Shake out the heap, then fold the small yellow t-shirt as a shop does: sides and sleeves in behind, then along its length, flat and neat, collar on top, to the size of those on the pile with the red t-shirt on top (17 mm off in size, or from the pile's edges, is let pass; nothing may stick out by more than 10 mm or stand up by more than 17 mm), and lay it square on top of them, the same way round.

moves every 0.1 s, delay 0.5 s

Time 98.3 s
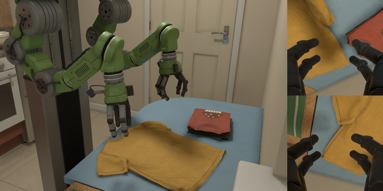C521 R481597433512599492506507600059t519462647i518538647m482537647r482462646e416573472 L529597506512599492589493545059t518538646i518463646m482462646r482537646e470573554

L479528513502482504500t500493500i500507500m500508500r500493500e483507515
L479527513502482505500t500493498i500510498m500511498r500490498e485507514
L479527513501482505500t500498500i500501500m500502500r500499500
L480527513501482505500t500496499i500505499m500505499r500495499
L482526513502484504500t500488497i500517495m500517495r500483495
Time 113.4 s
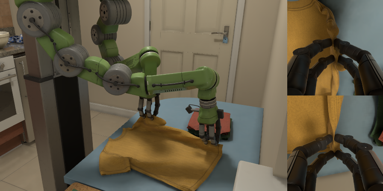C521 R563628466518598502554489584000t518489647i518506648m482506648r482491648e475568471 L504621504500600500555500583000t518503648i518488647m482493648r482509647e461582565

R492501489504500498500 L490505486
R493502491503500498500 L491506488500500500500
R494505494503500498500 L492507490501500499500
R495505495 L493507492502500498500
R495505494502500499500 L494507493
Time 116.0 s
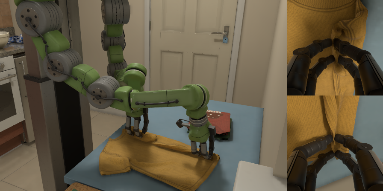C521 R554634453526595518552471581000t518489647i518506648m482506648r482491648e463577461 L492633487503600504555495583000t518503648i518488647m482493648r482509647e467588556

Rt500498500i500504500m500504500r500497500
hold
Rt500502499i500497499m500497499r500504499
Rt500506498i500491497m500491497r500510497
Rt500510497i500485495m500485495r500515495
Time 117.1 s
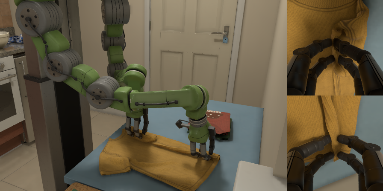C521 R554634453526595518552471581005t518488644i518509643m482509643r482492643e463577461 L492633487503600504555495583000t518503648i518488647m482493648r482509647e467588556

Rt500499501i500503501
Rt500499501i500503501m500502501r500498501
Rm500502501r500498501
R498497499t500499501i500502501m500502501
R497493496m500502501
R496490495
R495490495
R493483495497500501500t500498500i500502501m500502501r500498501
R491472495494500501500t500495500i500506501m500506501r500493501
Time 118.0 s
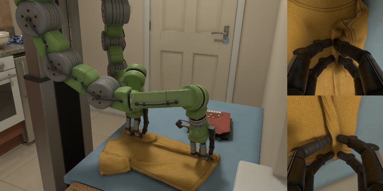C521 R554634453526595518552471581008t518488646i518511645m482511645r482490645e463577461 L492633487503600504555495583000t518503648i518488647m482493648r482509647e467588556

R490465496492501502500t500491500i500510501m500509501r500490501
R489464496491501502500t500492500i500509500m500509500r500490500
R492474497
R496488499497500501500m500503500
hold
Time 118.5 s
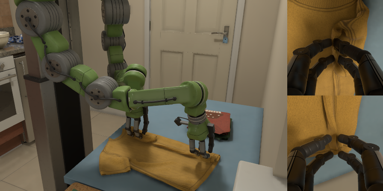C521 R552629450526595516552472581010t518487647i518512646m482513646r482488646e462577461 L492633487503600504555495583000t518503648i518488647m482493648r482509647e467588556

hold
R482497494500498501500
R464493488499496502500 Lt500477485i500535479m500534477r500467479
R454492484498496503500 Lt500495494i500516491m500514490r500486491
R454492484498496503500 Lt500513498i500497498m500492497r500506498
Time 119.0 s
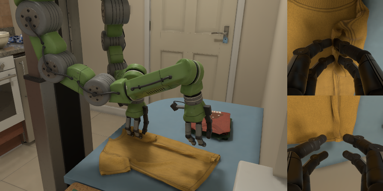C521 R548615448524597505553483583029t518477647i518522646m482523647r482477646e461575463 L492633487503600504555495583000t518503648i518488647m482493648r482509647e467588556

R455493485499495503500 Lt500516500i500490500m500486499r500512500
R456493485499495504500 Lt500517500i500487501m500484500r500514501
R456493484499495504500 Lt500509500i500491501m500489501r500510501
R456493484499495504500 Lt500502500m500496500r500503500
R455493485498495503500 Lm500501500
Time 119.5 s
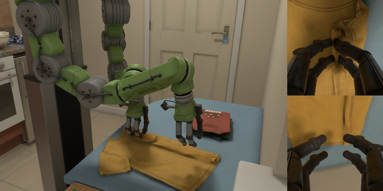C521 R534613442521598504549486586030t518477647i518523646m482523647r482477646e450578462 L492633487503600504555495583000t518505647i518490646m482493647r482509647e467588556

R456493487498495503500
R459495493498494504500e474490509 L498497500i500501500e500501500
R463498501499493504500 L498493499
R464500505499492503500 L498491498
R464500505499492503500 L498492498
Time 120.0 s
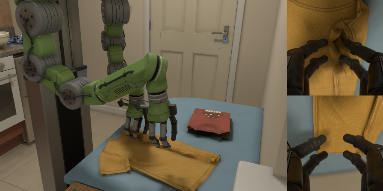C521 R513610434517599504543489590030t518477647i518523646m482523647r482477646e439578462 L492633487502600504555495583027t518522646i518479646m482478646r482521647e467588555

R465500506498492503500 L498492498
R466500506498492503500 L498491499t500502500i500497500m500497500r500502500
R471503507498494503500 L499486501499500499500
R478506508498495503500 L500481502497500499500
R481508509498496503500 L501478502497500499500
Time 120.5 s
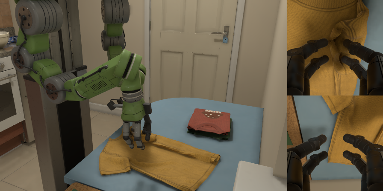C521 R491608431512599503531494595030t518477647i518523646m482523647r482477646e422575469 L491631486503600504555495583025t518521647i518480646m482480646r482521646e467587554

R482508509498496502500 L501478502497500500500
R482508509498496502500 L501478503497500500500
R483507508498497502500 L501480503497500499500
R489504505 L500487502
R495501503500499501500
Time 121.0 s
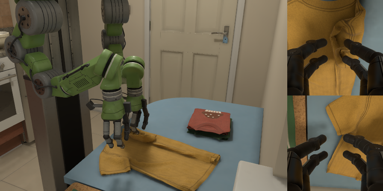C521 R476610434507600500520499598030t518477647i518523646m482523647r482477646e411574476 L491623486504600502555497584029t518523647i518477646m482477646r482522646e467584555

L500499500500500500500
hold
hold
L499500501
R500500501
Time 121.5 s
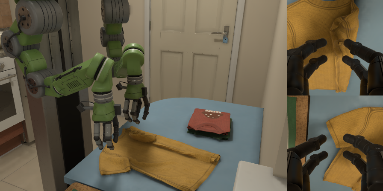C521 R468613437505600497515502599030t518477647i518523646m482523647r482477646e405575480 L492614487505600497555500584030t518523647i518477646m482477646r482523647e467580556

R501500501
hold
R500499500
hold
hold
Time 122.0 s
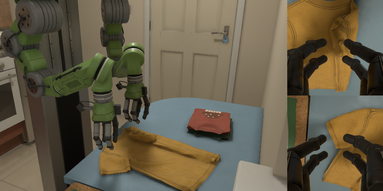C521 R468613437504600498514502599030t518477647i518523646m482523647r482477646e405575480 L492614486505600497555500584030t518523647i518477646m482477646r482523647e467580556

L508511503501500501500t500499500i500502500m500502500r500498500e500502501
L517522506502500502500t500493498i500509497m500509497r500490497e500503501
L521527507502500503500t500498500i500502500m500502500r500497500e500504501
L519525506501500503500t500493498i500510497m500510497r500490497e501504499
Re500499500 L511520504t500503501i500497502m500497502r500504502e500507500
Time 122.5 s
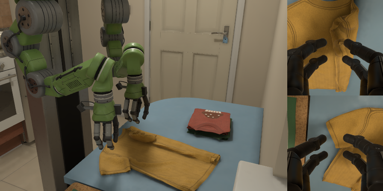C521 R468613437504600498515502599030t518477647i518523646m482523647r482477646e405575479 L492614486505600497555500584030t518523647i518477646m482477646r482523647e467580556

L504515501r500504501
L500513500
L499512500
L499512501
L500512501
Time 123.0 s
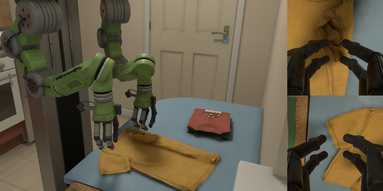C521 R468613437504600498515502599030t518477647i518523646m482523647r482477646e405575480 L500626489500600500555500584017t518517645i518484645m482484645r482515645e467583556

L500507501
L500502500
hold
Lt500497500i500503500m500503500r500498500
Lt500495500i500505500m500505500r500495500
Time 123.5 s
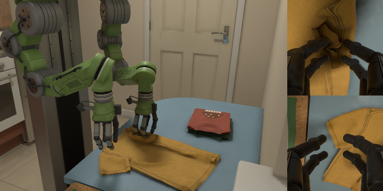C521 R468613437504600498515502599030t518477647i518523646m482523647r482477646e405575480 L500633489500600500555500584026t518521646i518479647m482479647r482521646e466586557

Li500506500m500505500
Lt500495500i500506500m500505500r500495500
Lt500495500i500506500m500505500r500495500
Lt500495500i500506500m500505500r500495500
Lt500495500i500506500m500506500r500495500
Lt500495500i500506500m500506500r500495500
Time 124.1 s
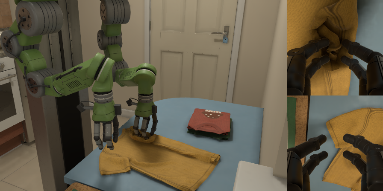C521 R468613437504600498515502599030t518477647i518523646m482523647r482477646e405575480 L500634489500600500555500583020t518518646i518482647m482482647r482518646e466586557

Lt500495500i500506500m500506500r500495500
Lt500495500i500506500m500506500r500495500
Lt500495500i500507499m500506500r500495500
Lt500493499i500508498m500506499r500495500
Lt500497499i500504498m500506499r500494500
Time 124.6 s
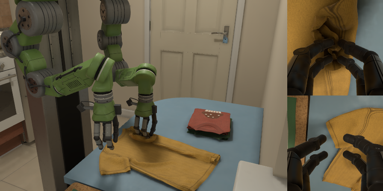C521 R468613437504600498515502599030t518477647i518523646m482523647r482477646e405575480 L500634489500600500555500583003t518510647i518491647m482490647r482511647e466586557

Lr500493499
Lt500486493i500520490m500517491r500483491
L499500501t500476487i500534480m500531480r500471481
Lt500469481i500543470m500540470r500462471
Lm500539471
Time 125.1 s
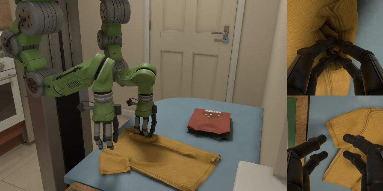C521 R468613437504600498515502599030t518477647i518523646m482523647r482477646e405575480 L500634489500600500555500583000t518508648i518492649m482495648r482507648e466586557

Lr500463473
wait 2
L500495500t500474484i500538474m500534475r500467477
L500491500t500489493i500519488m500515489r500485490
L500490501t500508498i500495497m500491498r500508498
L499491501t500514499i500486499m500482500r500517500
L499494501t500516500i500483499r500516501
Lt500510501i500487501m500488501
L500499500t500503500i500495500
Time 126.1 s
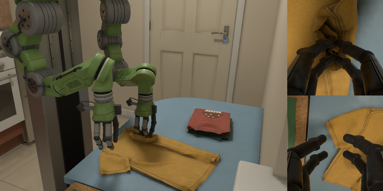C521 R468613437504600498515502599030t518477647i518523646m482523647r482477646e405575480 L500633489500600500555500584000t518507648i518492648m482496647r482505647e466586557

hold
Lt500499500
hold
hold
L501503501t500499500i500502500m500502500r500497500
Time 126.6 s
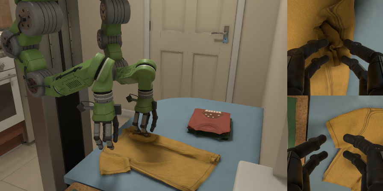C521 R468613437504600498515502599030t518477647i518523646m482523647r482477646e405575480 L500630489500600500555500583028t518523646i518478646m482480647r482520647e467585557

L502506501t500494498i500509497m500510497r500490497
L503507501t500499500i500502500m500502500r500497500
L503507501t500493498i500509497m500509497r500491497
L502508501t500502501i500497501m500496501r500505501
L500508501i500497501m500496501
L499508501i500495502r500506502
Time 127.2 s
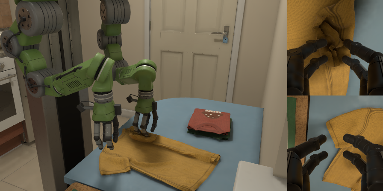C521 R468613437504600498515502599030t518477647i518523646m482523647r482477646e405575480 L501631489500600500555500584025t518521646i518480646m482480646r482519646e467585556

L500507500
L500505500
hold
hold
Lt500498500i500502500m500502500r500497500
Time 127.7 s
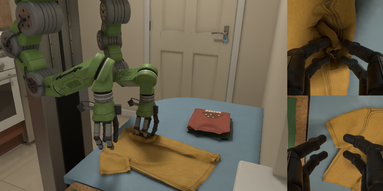C521 R468613437504600498515502599030t518477647i518523646m482523647r482477646e405575480 L501635490500600500555500584023t518520646i518481646m482481646r482519646e467587557

Lt500496500i500504500m500504500r500495500
Lt500496500r500495500
Lt500496500i500504500m500504500r500495500
Lt500496500i500504500m500504500r500495500
Lt500496500i500504500m500504500r500495500
Lt500496500i500504500m500504500r500495500
Lt500496500i500504500m500504500r500494499
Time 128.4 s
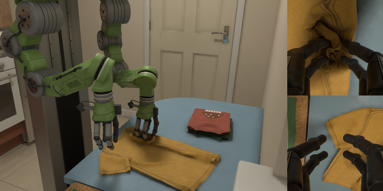C521 R468613437504600498515502599030t518477647i518523646m482523647r482477646e405575480 L501637489500600500555500583021t518519646i518481646m482481646r482518647e466587557

Lt500496500i500504500m500504500r500494500
Lt500496500i500505500m500504500r500495500
Lt500495500i500505500m500505500r500495500
Lt500495500i500505500m500505500r500494500
Lt500495500i500506500m500506500r500494500
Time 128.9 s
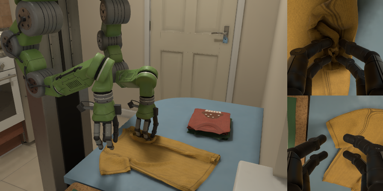C521 R468613437504600498515502599030t518477647i518523646m482523647r482477646e405575480 L501637489500600500555500583009t518512646i518487646m482487646r482511647e466587557

Lt500494499i500507499m500507499r500494499
Lt500493499i500503499m500508499
Lt500491496i500513495m500512495r500487494
Lt500481490i500528485m500527485r500472484
Lt500473483i500540474m500539474r500460472
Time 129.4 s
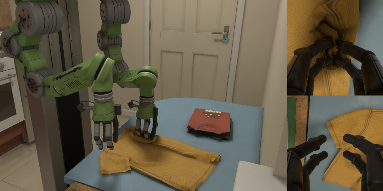C521 R468613437504600498515502599030t518477647i518523646m482523647r482477646e405575480 L501636489500600500555500583002t518507647i518490647m482490647r482506648e466587557

Lt500470481i500542471m500541471r500458469
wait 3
L499495500
L498489498
L497485497
L496485497
L495488494501500500500
L494491492
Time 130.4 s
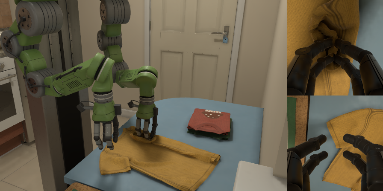C521 R468613437504600498515502599030t518477647i518523646m482523647r482477646e405575480 L501636489500600500555500583000t518506648i518490648m482491648r482504648e466587557

L494493491501500499500
L494492491501500499500
L494492490502500499500
L494493490
L494498490502500499500
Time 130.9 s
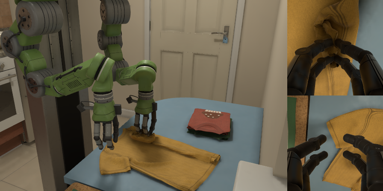C521 R468613437504600498515502599030t518477647i518523646m482523647r482477646e405575480 L500630487500600501555499584000t518506648i518490648m482491648r482504648e468585554

L493501488502500499500
L492503487502500498500
L492503487502500498500
L493504488502500498500
L493503489502500498500
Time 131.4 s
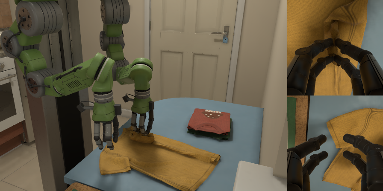C521 R468613437504600498515502599030t518477647i518523646m482523647r482477646e405575480 L497626482502600503555496583000t518506648i518490648m482491648r482504648e469583549

L495502493
hold
hold
hold
hold
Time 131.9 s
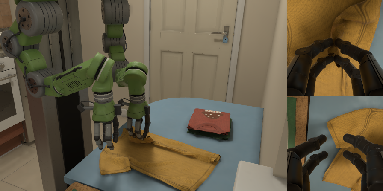C521 R468613437504600498515502599030t518477647i518523646m482523647r482477646e405575480 L493628475505600508555491583000t518506648i518490648m482491648r482504648e470582542

hold
L498502497501500500500
L497505494
L496506492501500499500
L496506492
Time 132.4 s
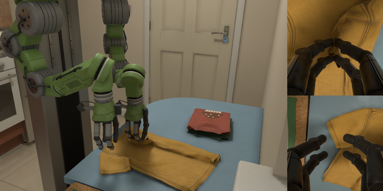C521 R468613437504600498515502599030t518477647i518523646m482523647r482477646e405575480 L493629474506599508555490583000t518506648i518490648m482491648r482504648e470583541

L496507494
L497508495
L498509496
L498508497
L499505499
